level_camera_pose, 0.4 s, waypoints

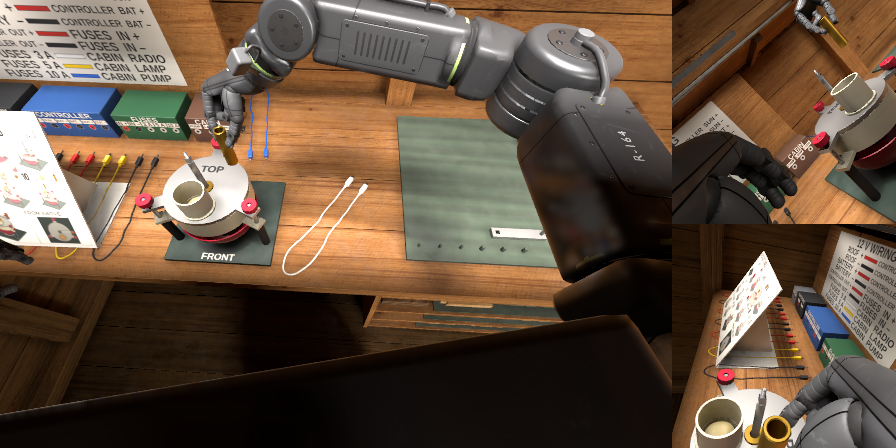R -178 330 350, -23 89 -40, -84 2 54, 7, tips 14 24 105, 13 51 106, 5 37 56, -9 35 50, -18 34 45. L -477 413 153, 16 91 39, -33 42 -84, 32, tips 13 -17 105, 20 -62 105, 5 -61 105, -8 -34 56, -18 -33 50. Base. Camera 1444, 0 87 50, 100 0 0
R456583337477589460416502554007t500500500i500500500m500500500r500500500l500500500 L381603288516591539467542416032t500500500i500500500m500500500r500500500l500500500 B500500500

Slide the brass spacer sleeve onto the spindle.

R435578340476589460415501553000t501507498i501493498 Li500499500
